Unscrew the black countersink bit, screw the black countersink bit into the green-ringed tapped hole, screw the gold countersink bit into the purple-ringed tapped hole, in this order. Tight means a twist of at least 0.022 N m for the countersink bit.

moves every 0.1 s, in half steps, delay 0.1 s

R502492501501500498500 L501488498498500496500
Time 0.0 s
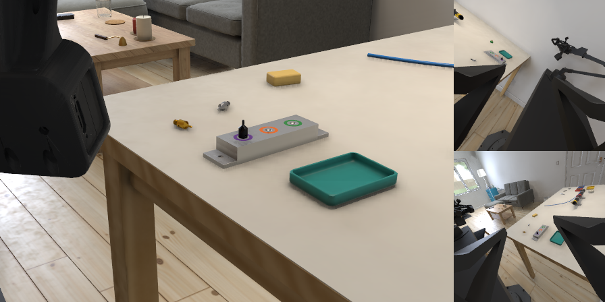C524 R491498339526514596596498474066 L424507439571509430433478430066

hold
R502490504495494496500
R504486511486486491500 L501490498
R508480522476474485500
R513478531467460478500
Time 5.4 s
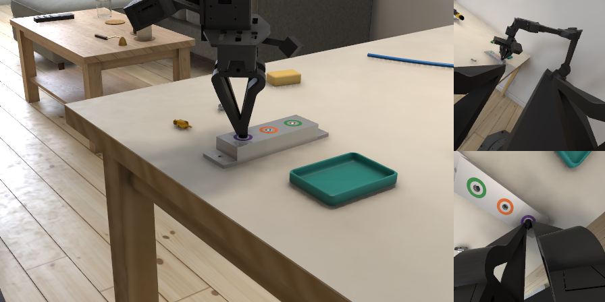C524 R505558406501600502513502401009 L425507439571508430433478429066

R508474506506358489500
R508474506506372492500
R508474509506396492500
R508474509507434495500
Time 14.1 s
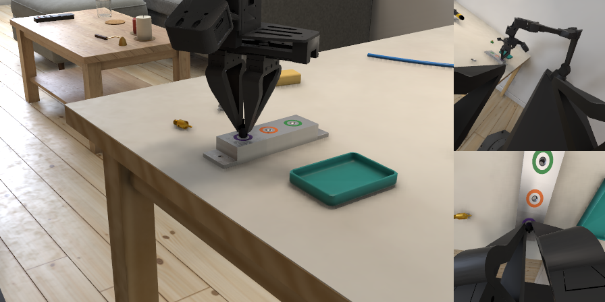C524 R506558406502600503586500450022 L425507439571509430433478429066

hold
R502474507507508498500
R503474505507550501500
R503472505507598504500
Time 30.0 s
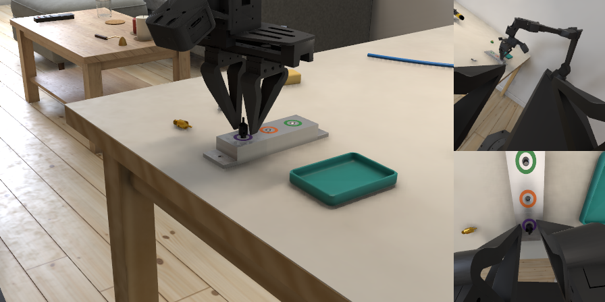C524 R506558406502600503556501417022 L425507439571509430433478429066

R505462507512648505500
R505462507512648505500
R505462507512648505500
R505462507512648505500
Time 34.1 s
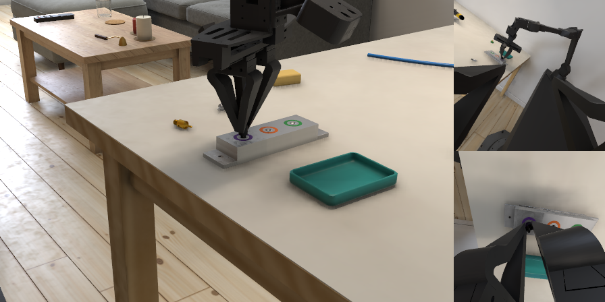C524 R507558406502600504534496594009 L425507439571509430433478429066

R505472512499354492500
R505472512499354492500
R505472512502352491500
R504472511502352491500
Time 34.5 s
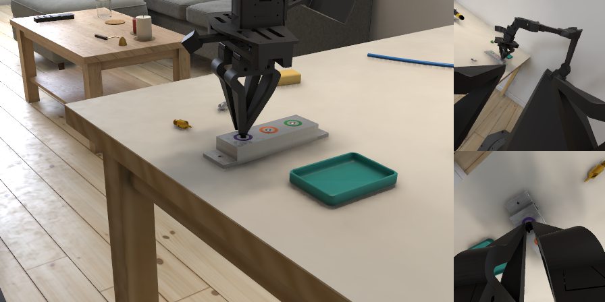C524 R507558406502600503450498586009 L425507439571509430433478429066

R504472511502352491500
R504472511502352491500
R504472511502352491500
R504472511502352491500
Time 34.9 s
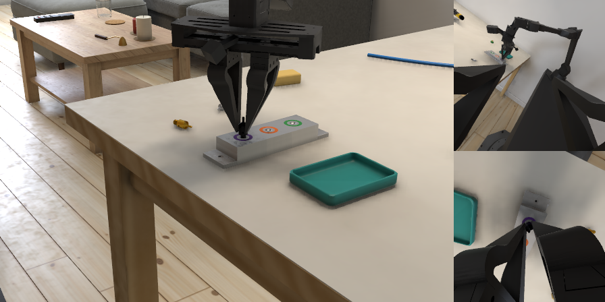C524 R506558406502600503401501516009 L425507439571509430433478429066

R505472509502352491500
R505472509502352491500
R504472508502352491500
R505472509502354491500
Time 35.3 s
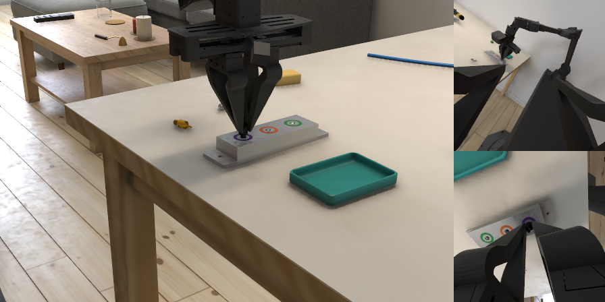C524 R506558406502600503424503435009 L425507439571509430433478429066

R505472509502354491500
R505472509503352490500
R505472509503352490500
R505472509503352490500
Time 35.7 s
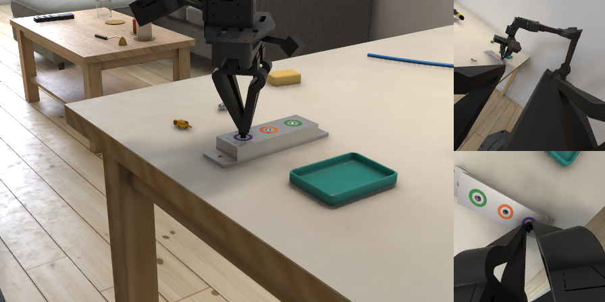C524 R506558406502600502501502400009 L425507439571509430433478429066

R506472508505354491500
R506472508505370491500
R505472509505394494500
R505472509507436495500
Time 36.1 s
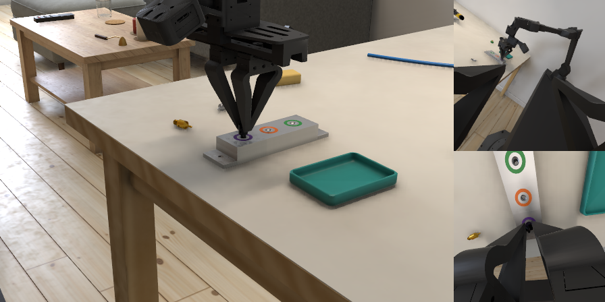C524 R506558406502600502574500433009 L425507439571509430433478429066

R505472509507468495500
hold
hold
R505472509508498496513
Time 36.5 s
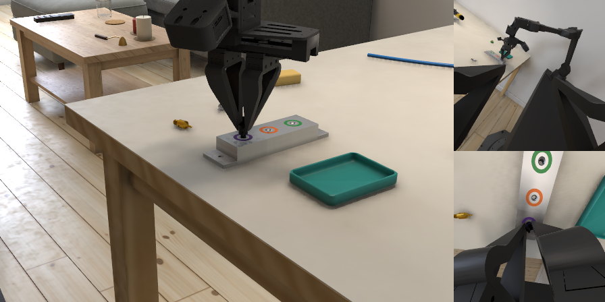C524 R506558405502600502586499449009 L425507439571509430433478429066

hold
hold
R504472508507500498500
R504472508507508498500
R503472505507546501500
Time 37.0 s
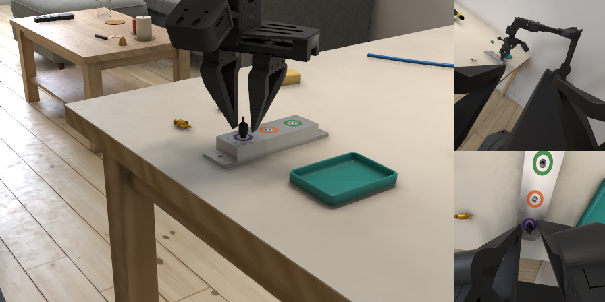C524 R506558406502600503587500450022 L425507439571509430433478429066

R503470505509592502500
R502468507510624503500
R504464508510636503500
R505464507510638503500
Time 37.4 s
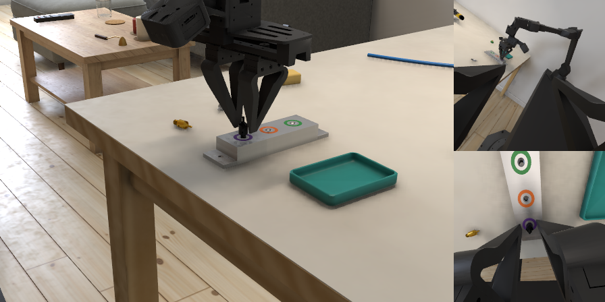C524 R506558406502600503551501414022 L425507439571509430433478429066

R505462507510638503500
R505462507510638503500
R505462507512638502500
R506462508512638502500
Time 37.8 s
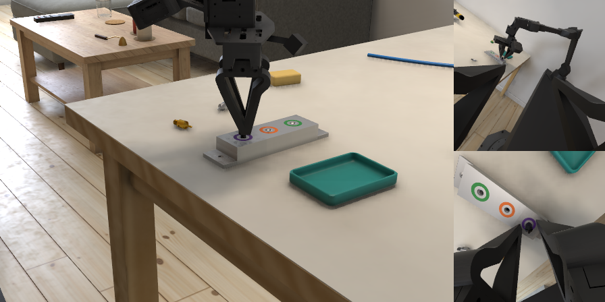C524 R506558406502600502472503404022 L425507439571509430433478429066

R506462508512638502500
R505462509513636503500
R505464507513636503500
R505464507513638503500
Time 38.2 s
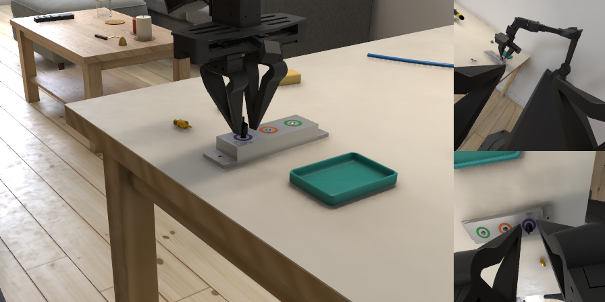C524 R506558406502600502411503454022 L425507439571509430433478429066

R505464507512638505500
R505462509512638505500
R506462508512638505500
R505462509512638505500
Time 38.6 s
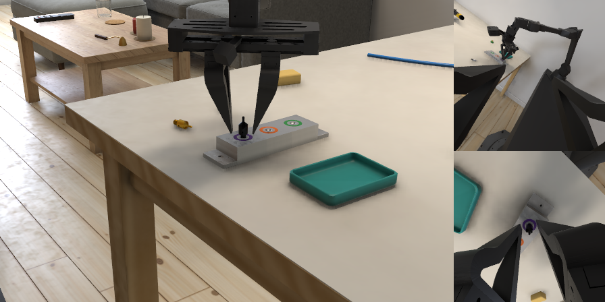C524 R506558405502600503406501533022 L425507439571509430433478429066

R505462509512638505500
R505462509512638505500
R505462509513638503500
R505462509512638502500
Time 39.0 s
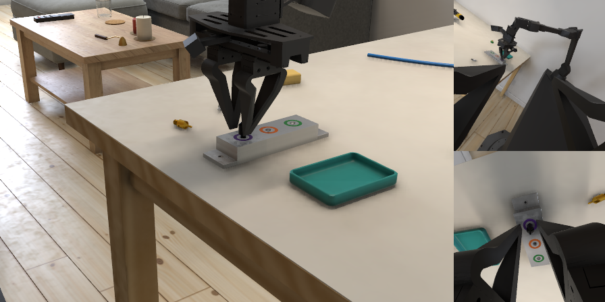C524 R506558405502600503459498591022 L425507439571509430433478429066

R505462509512638502500
R505464507510638503500
R504464508512638505500
R504464508512638505500
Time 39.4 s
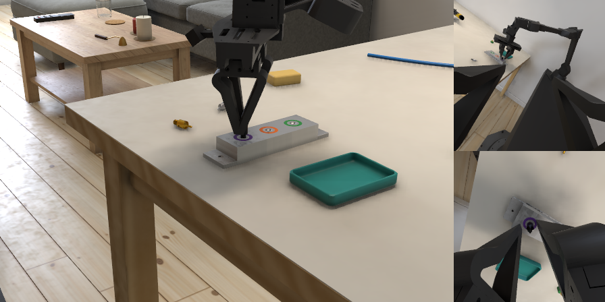C524 R507558405502600503539496592022 L425507439571509430433478429066

R504464508512638505500
R505464507513638503500
R505464507513636503500
R505462509512622502500
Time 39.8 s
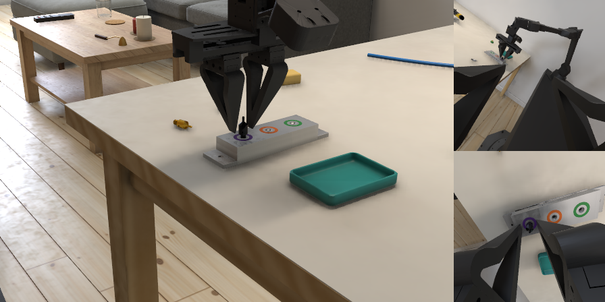C524 R506558405502600503594497535022 L425507439571509430433478429066

R505462509512600502500
R505462509510564500500
R505462509508532499500
hold
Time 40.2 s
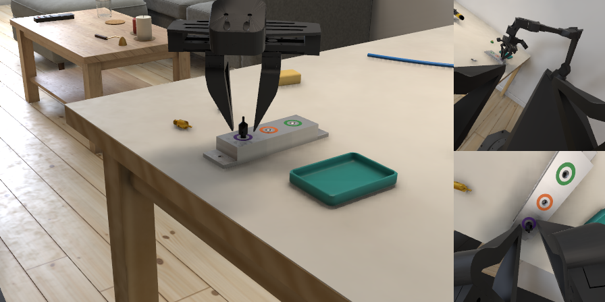C524 R506558405502600504598499482022 L425507439571509430433478429066

hold
R505462509508502496478
hold
hold
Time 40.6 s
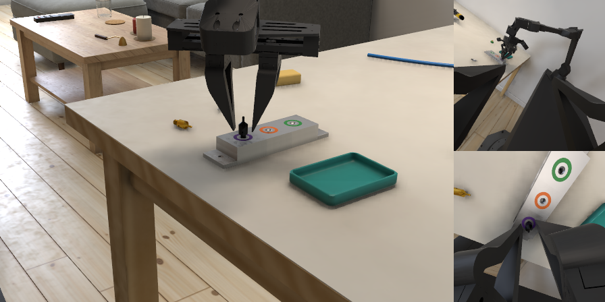C524 R506558405502600503598499480009 L425507439571509430433478429066

hold
R505464509507474495500
R507468511505426494500
R507470511502382491500
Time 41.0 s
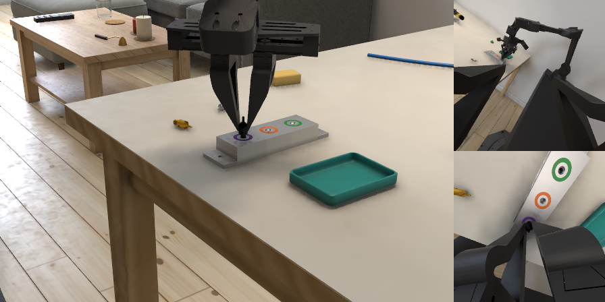C524 R506558405502600503599498486008 L425507439571509430433478429066

R508472512502358491500
R508472512502352491500
R507472514502352491500
R507472514502352491500
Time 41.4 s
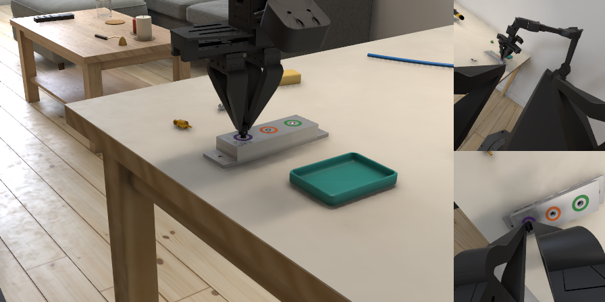C524 R507558405502600503578496563008 L425507439571509430433478429066

R505472512502352491500
R505472512502352491500
R505472512501352493500
R505472512501352493500
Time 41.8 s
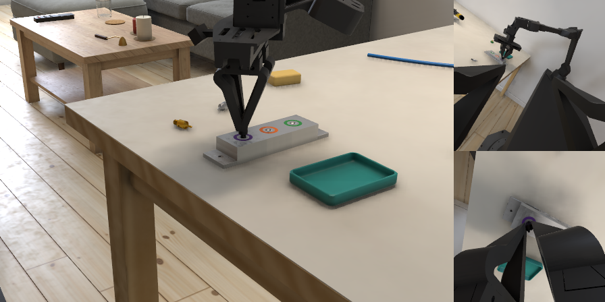C524 R507558406502600504502496600008 L425507439571509430433478429066

R505472512501352493500
R505472512502354491500
R503472513502354491500
R503472513502354491500
